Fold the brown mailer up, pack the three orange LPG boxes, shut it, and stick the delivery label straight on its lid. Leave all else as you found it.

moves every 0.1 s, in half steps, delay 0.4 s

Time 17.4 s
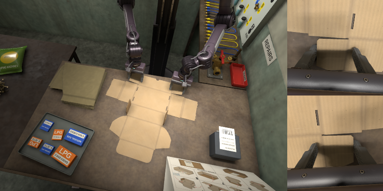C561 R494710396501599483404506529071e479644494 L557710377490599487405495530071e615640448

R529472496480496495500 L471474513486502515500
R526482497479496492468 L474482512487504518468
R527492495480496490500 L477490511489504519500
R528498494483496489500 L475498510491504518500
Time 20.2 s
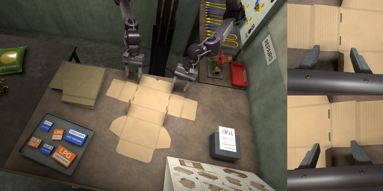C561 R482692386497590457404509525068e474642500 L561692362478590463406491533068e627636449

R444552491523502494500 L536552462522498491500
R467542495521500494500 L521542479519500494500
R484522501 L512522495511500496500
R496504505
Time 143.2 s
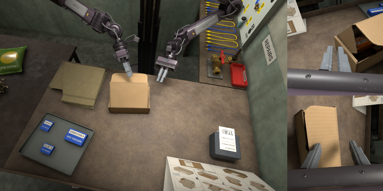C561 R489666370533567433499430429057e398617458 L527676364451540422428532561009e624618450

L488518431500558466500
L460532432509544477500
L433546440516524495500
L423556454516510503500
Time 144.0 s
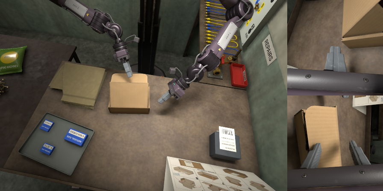C561 R489666370533567433499430429057e398617458 L521684338430563467501548588000e606617420

L464530496
L476522499
hold
hold
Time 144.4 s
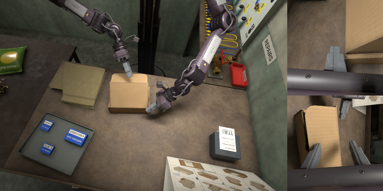C561 R489666370533567433498430429057e398617458 L507695333428564472502542591000e592621414

hold
hold
R520514491 L500498502500498500500
R535530482500498500497 L502498502
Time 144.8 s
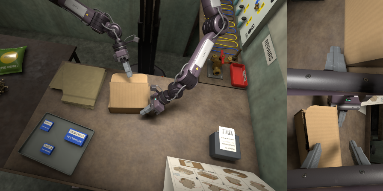C561 R489666370533567433498430429057e398617458 L503698333428564472502542591000e588623413

R529534476
R511532475498500500495
R503530480
R501528484500500498493
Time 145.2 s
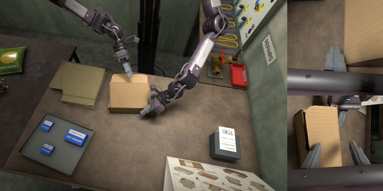C561 R491669369533567433499430429057e402619455 L503698332429564471501543590000e588623413

R500532496
R498538506498500500495
R499540514
R499536516500500500496
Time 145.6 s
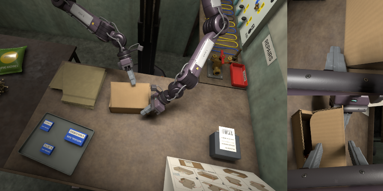C561 R494676364533567433499430429046e405622453 L504698332429564471501542591000e588623413

R499530514
R497522512500500500511
R497510524
R498504534500500502519
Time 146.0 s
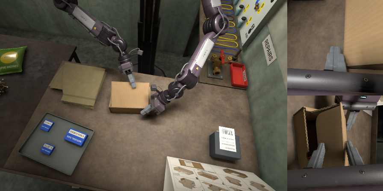C561 R494684365534566433499429429039e406624455 L504698332429564471501542591000e588623413

R500530530
R499558516e514512499
R500556508
R500534502
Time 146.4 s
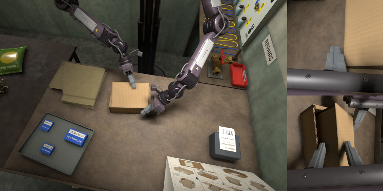C561 R494687370533567433500429429056e405624458 L504698332429564471501542591000e588623413

R500522502
R500516502
hold
hold
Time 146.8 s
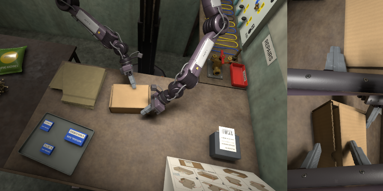C561 R494697372533566433500429430058e407627458 L504698333429564471501542591000e588623413

hold
R502474506502502500500 L520480507
R502446504506502498485 L545462512
R489432487518500493500e477464477 L567456512498500496500
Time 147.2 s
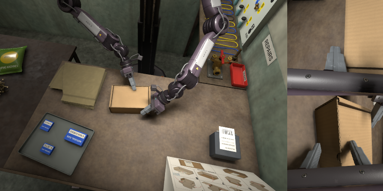C561 R494699372533566433500429430058e408627458 L504698333429564471501542591000e588623413

R472434471531496488500e482454461 L579458512494498494500
R454436457543494486500e491446444 L593466507489494491510
R439438445555492483500e510440423 L610476500481490487508
R437440443559492481463 L614482496479488483511
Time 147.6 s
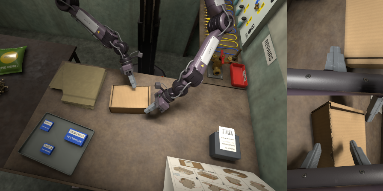C561 R492688370536571439497436423058e405624456 L515690334430565470501544590000e598620416

R445444453555494483500e541438412 L604486496481490485500
R454450460549494485470e551422407 L596486499481490485505e546466532
R458454464539494486500e563422412 L604484500479488485500
R464460470531496488500e576432426 L618482497477486483513
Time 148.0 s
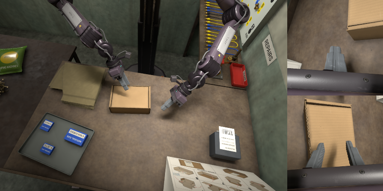C561 R480676358549583472495471404022e406612443 L539686334440567456500555584006e614613425

R479474485520498493500e563454450 L624482497477486481500
L626480499477486481505
L626480499477486481500
L622482497477486479504
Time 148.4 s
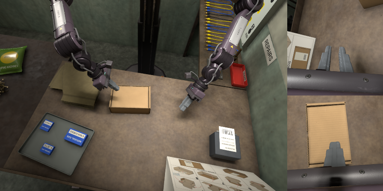C561 R472668351557582496497497400000e417596425 L560683333451566442500566575019e626604435

L624484493477486479500
L624490491477486481500
L599520476479488485500
L566554458485492489503
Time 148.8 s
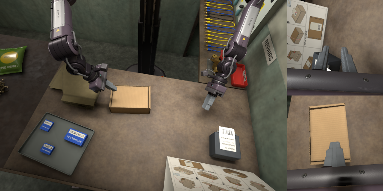C561 R472666350558582499498500400000e420594423 L588679332468560427504578563028e633594443

L533562454492494492500
L514550463494496496500
R496498504 L501528482
L498508498
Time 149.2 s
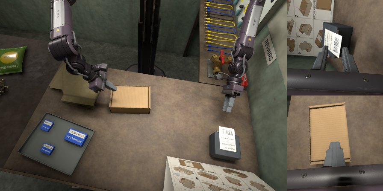C561 R472666350557582499498500400000e420594423 L611684326481552417509585551031e631599443

hold
hold
hold
hold
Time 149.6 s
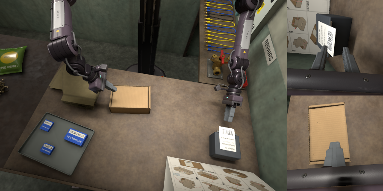C561 R471667350557582499498500400000e420594423 L613691321483550415509587549031e626608439

L496496500
L496496500
hold
hold
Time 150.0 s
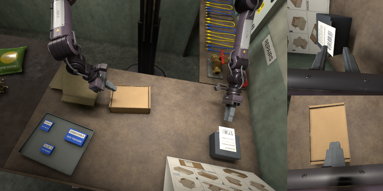C561 R471667350557582499498500400000e420594423 L613692321483550415509587549031e626608439

L493506480
L490514457500498498500
L487512451
L490504459500500500500
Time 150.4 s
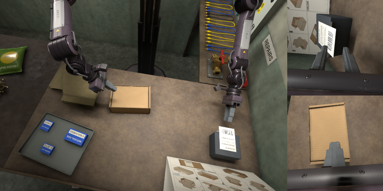C561 R471666350557582499498500400000e420594423 L613692320483550415509587549031e626608439

L490498470
L493496482500500500469
L498492496
L500488504
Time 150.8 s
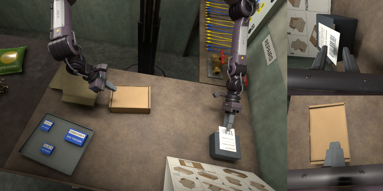C561 R471667350557582499498500400000e420594423 L611694310484550415509587549031e619614432

L500488508
L500488508
L498490506
L498492506
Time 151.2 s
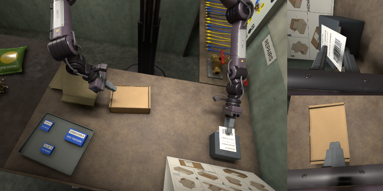C561 R471666350557582499498500400000e420594423 L610693308483550415509587549031e617614430

hold
hold
L498498504
hold
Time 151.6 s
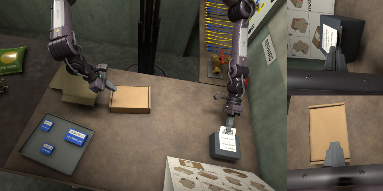C561 R471667350557582499498500400000e420594423 L610692308484550415509587549000e619613431

hold
hold
L498496504
hold
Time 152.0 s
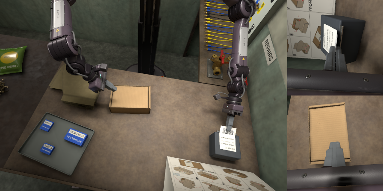C561 R471666350557582499498500400000e420594423 L610692308483550415509587549000e619613431

hold
R473498516500512500500 L499478510
R443498527500524500500 L501456514
R416498541500534500500 L499436518
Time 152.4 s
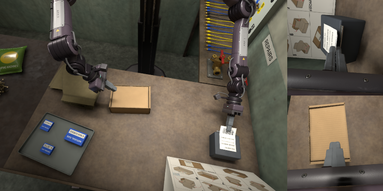C561 R471667350557582499498500400000e420594423 L610692308484550415509587549000e619613431

R404498547500538500500 L495426518
R416498539500534500500 L485426523
R441498525500526498500 L467434528
R471500514 L440456539e521460517
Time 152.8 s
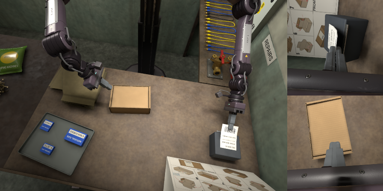C561 R458666355555582487478500403000e406598434 L610682311484550415509587549000e624607435

R492500504500504500500 L415478553
L403488557
L399488560
L399486560
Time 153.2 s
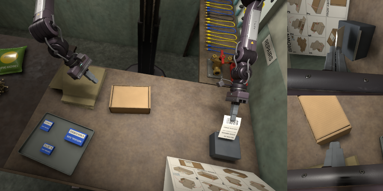C561 R447666360554582479463500407000e395600447 L603670317484550415509587549000e631597440

L401486562
R498498502 L401488562
L399490560
L401490558
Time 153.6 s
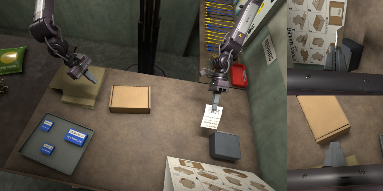C561 R447666360553582479462501407000e395600447 L578667331484550415509587549000e633594443

L401488558
L401488560e473550483
L401488560e467556480
L405488557
